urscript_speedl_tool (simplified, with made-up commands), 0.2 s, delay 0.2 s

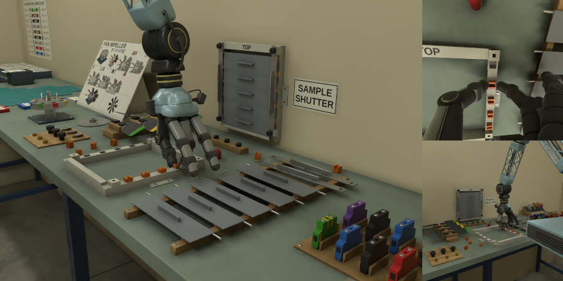R -82 335 948, 7 99 -8, 63 -11 -77, 16, tips 0 -21 175, 30 106 171, 0 18 178, -30 106 171. Camera 1225, 0 29 96, 100 0 0

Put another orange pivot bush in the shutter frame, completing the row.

speedl(in_tool([0.005, 0.010, -0.064, 0.00, 0.00, 0.00]), a=5)
rq_move(206)
set_thumb([0.000, -0.022, 0.000])
set_index([0.000, 0.017, -0.015])
set_middle([0.000, 0.024, 0.000])
set_ring([0.000, 0.014, -0.011])
